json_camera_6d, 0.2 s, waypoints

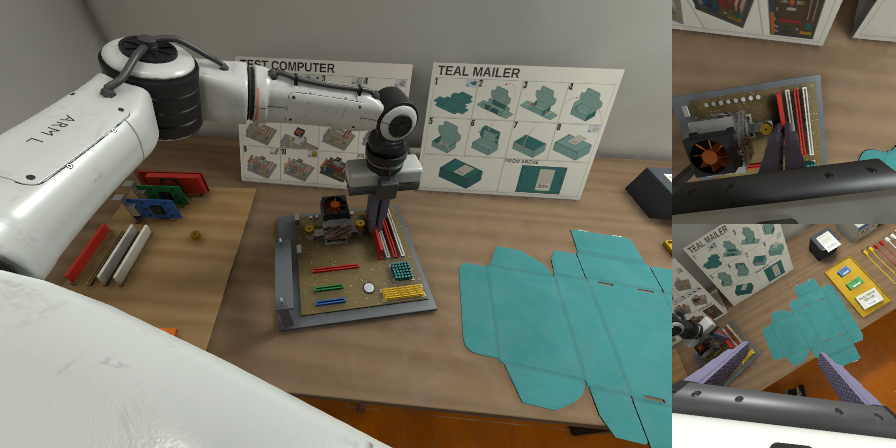R 320 6 178, 14 28 95, 71 64 -29, 128. L 85 2 625, 0 64 77, 99 -10 8, 5. Base. Camera 530, 0 -64 -76
{"right": {"position": [0.320, 0.006, 0.178], "rotation": [0.690, -0.716, 0.102, 0.709, 0.641, -0.294], "gripper": 0.128}, "left": {"position": [0.085, 0.002, 0.625], "rotation": [-0.132, -0.763, 0.633, 0.991, -0.104, 0.081], "gripper": 0.005}, "base": [0.000, 0.000, 0.000]}

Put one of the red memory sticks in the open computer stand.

{"right": {"position": [0.321, 0.004, 0.181], "rotation": [0.691, -0.715, 0.106, 0.709, 0.641, -0.295], "gripper": 0.128}, "left": {"position": [0.084, 0.005, 0.629], "rotation": [-0.128, -0.761, 0.636, 0.992, -0.100, 0.079], "gripper": 0.000}, "base": [0.000, 0.000, 0.000]}
